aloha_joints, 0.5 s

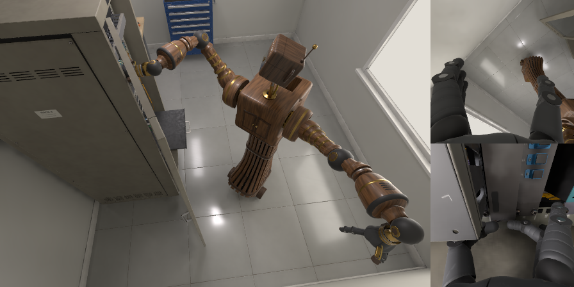R joints 0 140 92 52 -41 -94, 621 -628 1722, 76 -64 -4, -7 -2 -100, 13, tips 0 -15 131, 23 89 140, 0 16 133, -23 78 145. L joints -44 140 16 -29 109 -132, 509 688 1517, 0 0 -100, 0 -100 0, 126, tips 0 76 145, 23 -74 147, 0 -74 147, -23 -74 147. Torso joints 926. Camera 951 320 2438, -41 -34 -85, -62 79 -1
[-0.776, 2.436, 0.274, -0.513, 1.909, -2.297, 1.00, 0.000, 0.076, 0.145, 0.023, -0.074, 0.147, 0.000, -0.074, 0.147, -0.023, -0.074, 0.147, 0.006, 2.449, 1.605, 0.913, -0.723, -1.643, 0.10, 0.000, -0.015, 0.131, 0.023, 0.089, 0.140, 0.000, 0.016, 0.133, -0.023, 0.078, 0.145, 0.926]

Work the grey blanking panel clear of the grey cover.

[-0.784, 2.437, 0.262, -0.509, 1.914, -2.300, 1.00, 0.000, 0.076, 0.145, 0.023, -0.074, 0.147, 0.000, -0.074, 0.147, -0.023, -0.074, 0.147, 0.023, 2.420, 1.618, 0.892, -0.746, -1.803, 0.19, 0.000, -0.021, 0.129, 0.023, 0.100, 0.132, 0.000, 0.020, 0.131, -0.023, 0.099, 0.132, 0.926]
